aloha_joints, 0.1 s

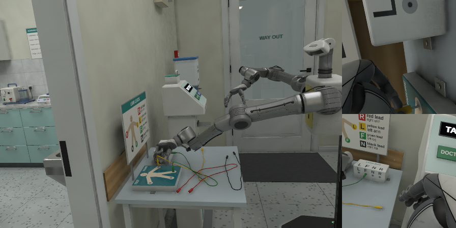R joints 64 85 -45 124 -98 59 -111, 525 -193 276, 0 42 -91, 100 0 0, 104, tips 9 -10 133, 25 112 135, 6 113 135, -11 113 131. L joints 81 21 -123 40 43 -53 48, 915 285 64, 19 84 -51, -97 23 1, 0, tips 18 -41 122, 19 -62 124, 7 -49 68, -11 -46 60. Torso joints 657. Base. Camera 392 1563 652, 31 -92 -23, -95 -30 -8
[1.421, 0.359, -2.141, 0.701, 0.752, -0.926, 0.831, 0.00, 0.018, -0.041, 0.122, 0.019, -0.062, 0.124, 0.007, -0.049, 0.068, -0.011, -0.046, 0.060, 1.109, 1.475, -0.790, 2.159, -1.715, 1.033, -1.941, 1.00, 0.009, -0.010, 0.133, 0.025, 0.112, 0.135, 0.006, 0.113, 0.135, -0.011, 0.113, 0.131, 0.657, 0.000, 0.000, 0.000]

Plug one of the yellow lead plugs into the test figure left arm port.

[1.417, 0.356, -2.142, 0.695, 0.754, -0.923, 0.829, 0.00, 0.022, -0.066, 0.109, 0.024, -0.040, 0.110, 0.007, -0.049, 0.068, -0.011, -0.046, 0.060, 1.110, 1.474, -0.790, 2.157, -1.715, 1.034, -1.942, 1.00, 0.009, -0.010, 0.133, 0.025, 0.112, 0.135, 0.007, 0.113, 0.135, -0.011, 0.113, 0.131, 0.657, 0.000, 0.000, 0.000]
